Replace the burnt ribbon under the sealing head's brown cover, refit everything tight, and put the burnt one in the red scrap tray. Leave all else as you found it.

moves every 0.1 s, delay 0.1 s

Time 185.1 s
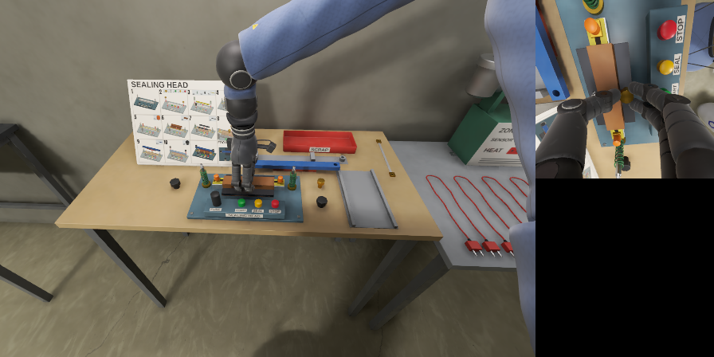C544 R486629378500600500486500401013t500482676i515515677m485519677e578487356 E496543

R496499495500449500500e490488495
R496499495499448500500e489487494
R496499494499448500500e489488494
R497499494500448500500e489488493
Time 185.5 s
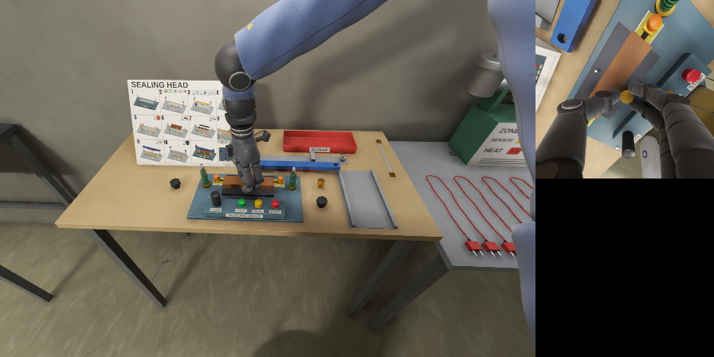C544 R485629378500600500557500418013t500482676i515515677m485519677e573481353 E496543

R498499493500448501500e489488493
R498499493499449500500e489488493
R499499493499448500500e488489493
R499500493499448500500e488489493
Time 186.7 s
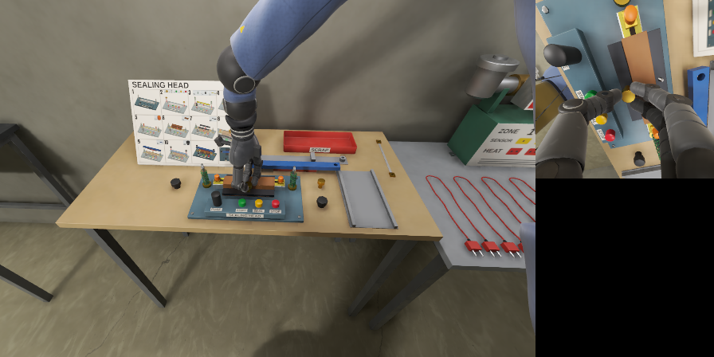C544 R486629377500600501533499594012t500485675i515518677m485521678e561466344 E496543

R500500498499487500500
R499499498
R499497498
R500496498
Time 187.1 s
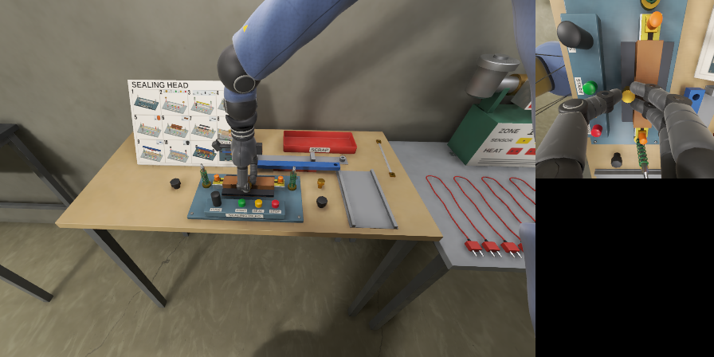C544 R486629376500600500511500599012t500485675i515518677m485521678e564469345 E496543

R500494498
R500493498
R499493498
hold
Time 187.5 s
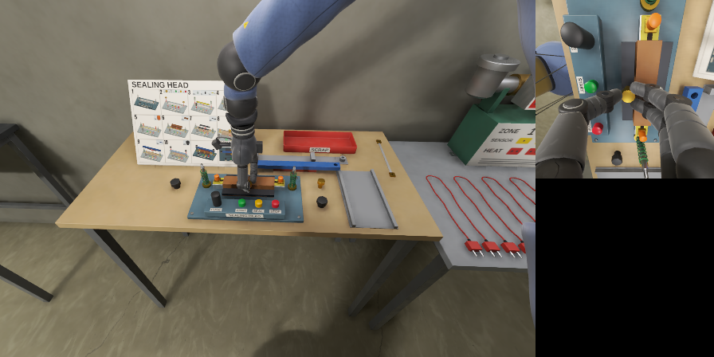C544 R486627376499600500512500599012t500485675i515518677m485521678e564468345 E496543

R499498499t500507497i500494498m500494497
Rt500505498i500496498m500495498
hold
Ri500496499m500496499
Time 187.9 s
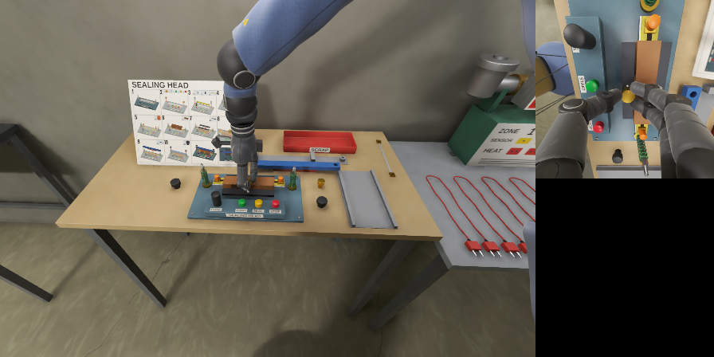C544 R486626376500600500512500599013t500484675i515518677m485521677e564467344 E496543

hold
R498495499500502499500
R496489498500504499500
R486485497500508500500
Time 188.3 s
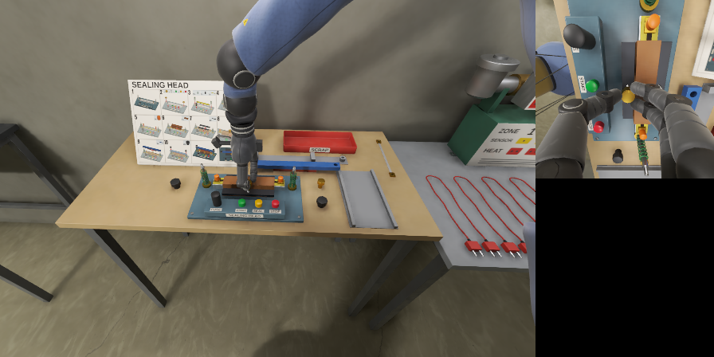C544 R486626376500600500513500599013t500484675i515518677m485521678e564467344 E496543

R473484496501512500500
R460486496500516500500t500506498i500494498m500494498
R451488495500519500500t500507498i500493498m500493498
R448490494500521500500t500508497i500493497m500492497
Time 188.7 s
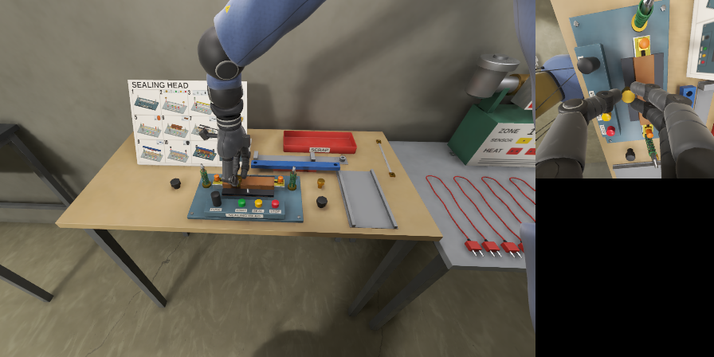C544 R476620375500600500529500596013t500484675i515518677m485521678e559466344 E496543

R447491493500522500500e463509504
R448492494501522500500t500509496
R448495494501521500500i500494498m500494498
R448502494500521500500
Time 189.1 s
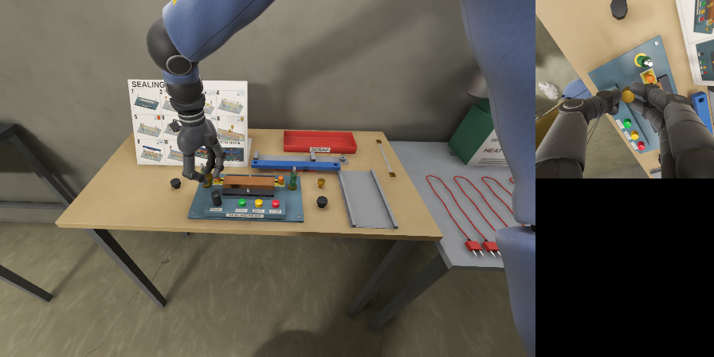C544 R454616373500600500557500582012t500484676i515517677m485520677e544469345 E496543

R450510494500521500500
R458522495500520500500
R469532496501518501500
R482535497501515501500
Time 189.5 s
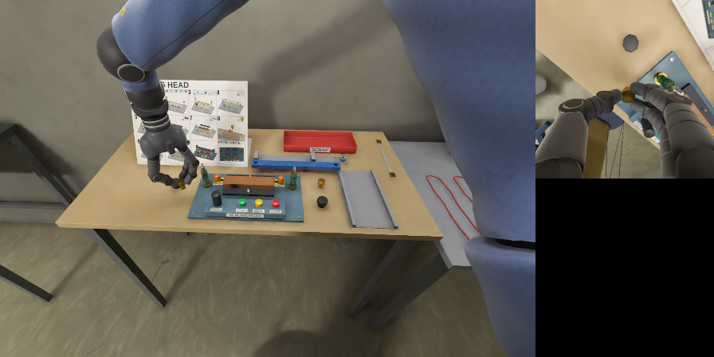C544 R434621371501600499579500561012t500484675i515518677m485520677e528479349 E496543

R493530497501511501500
R498521498501507501500
R500512499500504500500
R500505499500501500500t500507497
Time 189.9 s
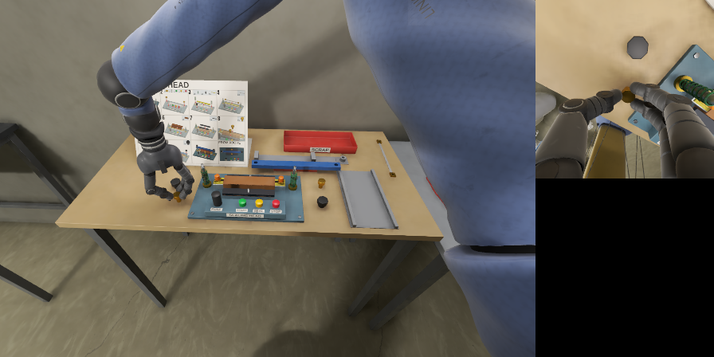C544 R429634370500600500589500546012t500484675i515518677m485521677e523490354 E496543

Rt500505499i500496499m500496499
Rt500506498i500495498m500495498
Rt500507497i500494498m500494498
R500499499t500509497i500493498m500493498
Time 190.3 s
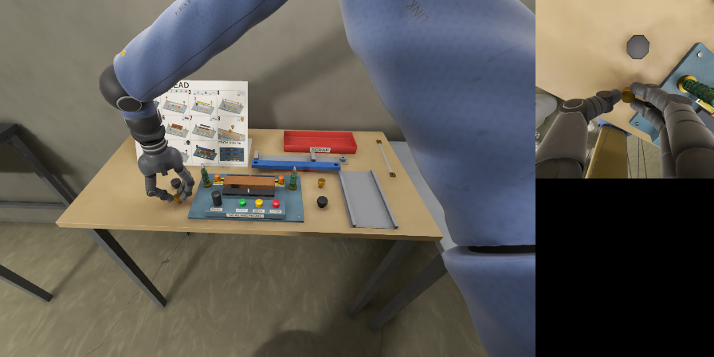C544 R429635371500600500589500545013t500484676i515517677m485520677e523491355 E496543

hold
hold
hold
R500499499
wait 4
Rt500505498i500496499m500496499
R500500500t500501500i500499500m500499500
Rt500499500i500501500m500501500
Rt500497500i500503500m500503500
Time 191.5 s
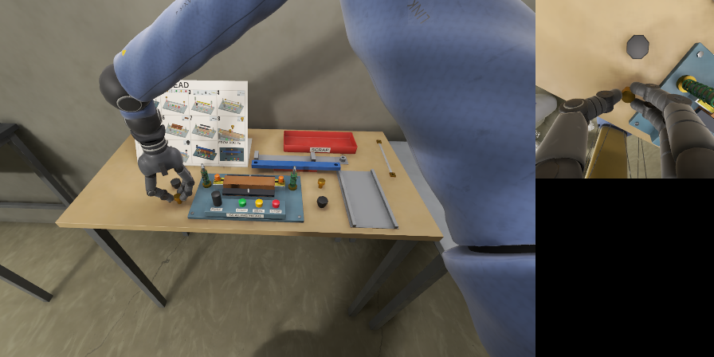C544 R429635371500600500589500545013t500484676i515518677m485521678e523491354 E496543

R500501499t500496500i500504500m500504500
Rt500490500i500508500m500508500
R500499499t500483500i500515500m500515500
Ri500512500m500511500
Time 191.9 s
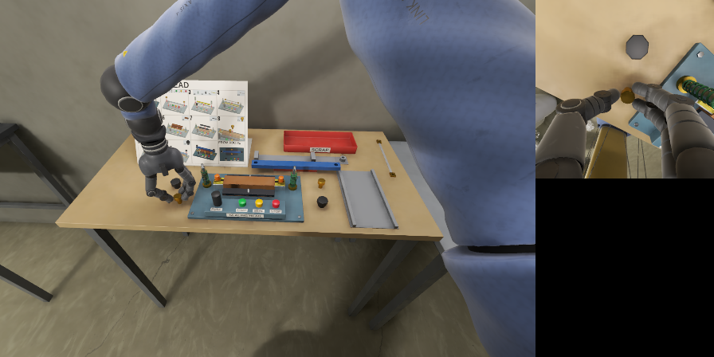C544 R430635371500600500589500545023t500479676i515522678m485525678e523491355 E496543

Rm500505500
hold
hold
R500498499
R500495499500501500500
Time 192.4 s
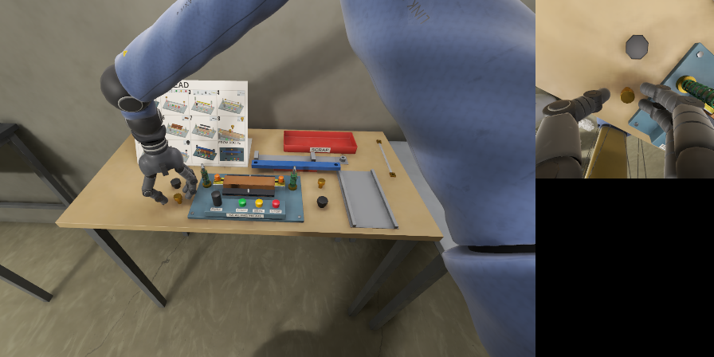C544 R430635371500600500589500545048t500464676i515534678m485535678e523491355 E496543

R499489499500503500500
R501479499500508500500
R505467499500516500500
R514462500500524500500
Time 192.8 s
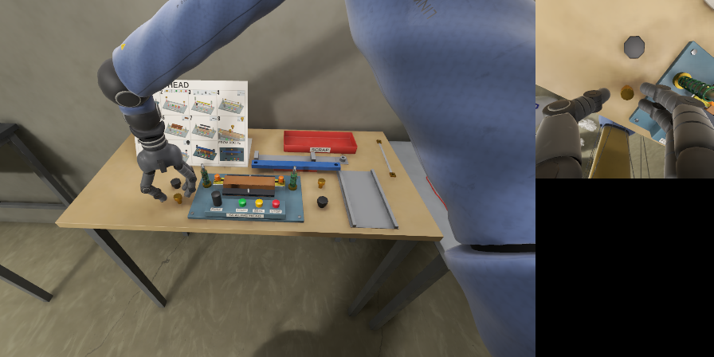C544 R430631371500600500591500540048t500464676i515534678m485535678e525489354 E496543

R529467503500532499500
R544476504500537499500
R552487505500540500500e554502509
R555496505500542500500e556507510
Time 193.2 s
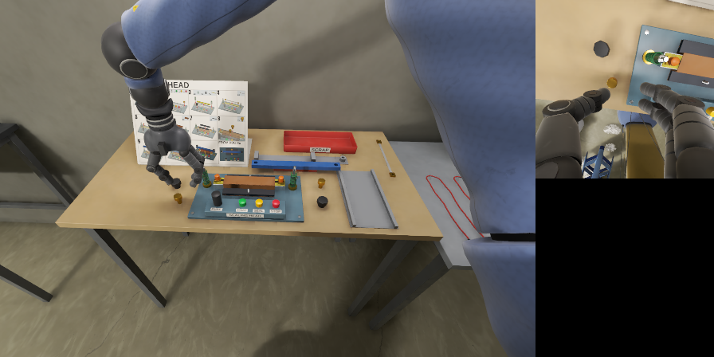C544 R441617372500600500600500498048t500464676i515534678m485535678e540485355 E496543

R555500505499543499500e555511509
R555502506499543499500e555513507
R555503506499543499500e555513504
R555503508500542499500
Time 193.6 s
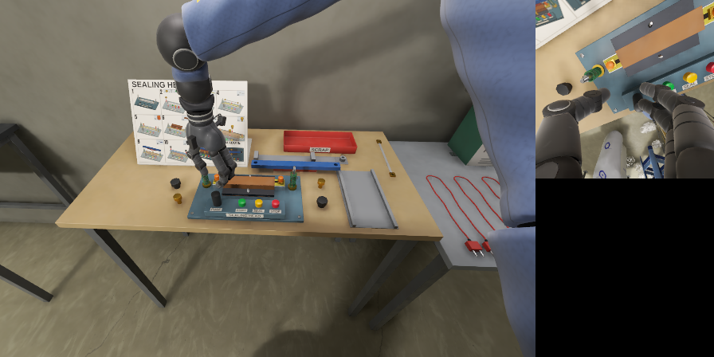C544 R464617374499600500580501440048t500464676i515534678m485535678e565488358 E496543

R553503511500541499500
R546505515500538499500
R534509519499534499500e529515501
R522516518500528499500
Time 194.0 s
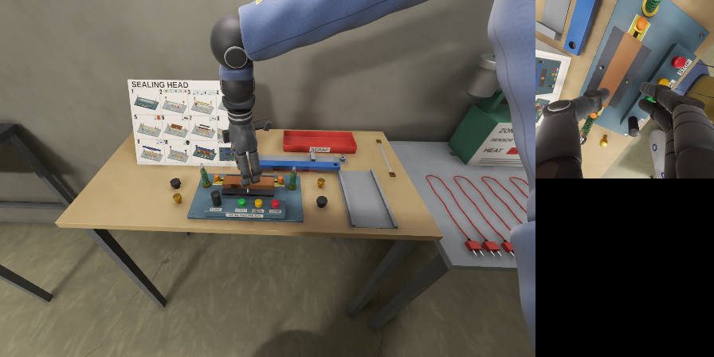C544 R486619379499600500533501405048t500464676i515534678m485535678e587494358 E496543

R511525513500523499500
R504529505500516499500
R501523501500509499500
R500513499501504500500
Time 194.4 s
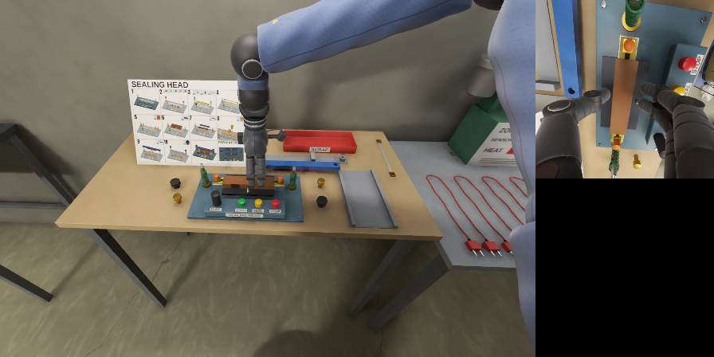C544 R493629385500600499498499400048t500464676i515534678m485535678e591502361 E496543

R499504499501502500500
R499500499
hold
hold
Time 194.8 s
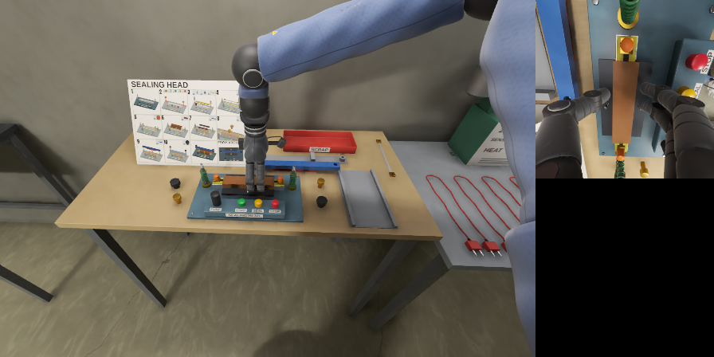C544 R493632385500600500494500400048t500464676i515534678m485535678e591505362 E496543

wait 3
R500500500
R501501501
R500502500
R499502499
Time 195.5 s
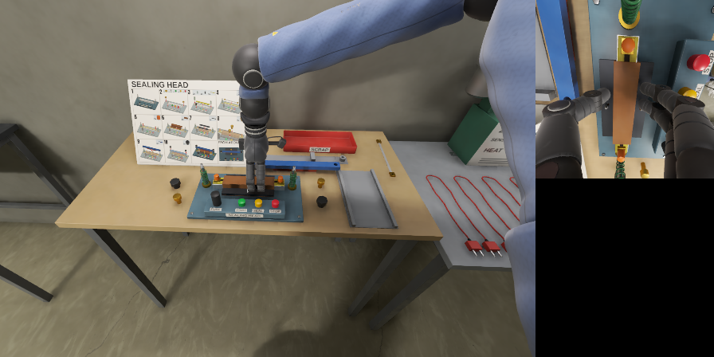C544 R494633386500600500494500400048t500464676i515534678m485535678e591505362 E496543

R499502499
hold
R499499499
Ri500501501
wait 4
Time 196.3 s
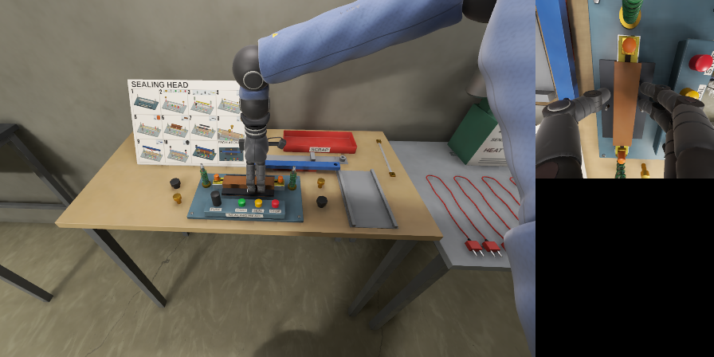C544 R494634386500600500494500400048t500464676i515534678m485535678e591505362 E496543

Rt500504500i500495500m500496500
hold
Rt500504500i500495500m500496500
Rt500504500i500495500m500496500
Rt500504500i500495500m500496500
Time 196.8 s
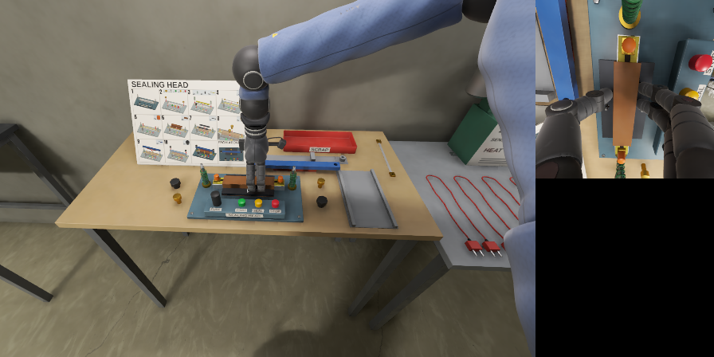C544 R494634386500600500494500400040t500468676i515530678m485531678e591505362 E496543

Rt500504500i500499500m500496500
Rt500502500i500498500m500499500
Rt500511497i500491498m500492498
Rt500519493i500483495m500485496
R500501499t500523491i500480493m500482494
hold
Rt500523491i500480494m500481494
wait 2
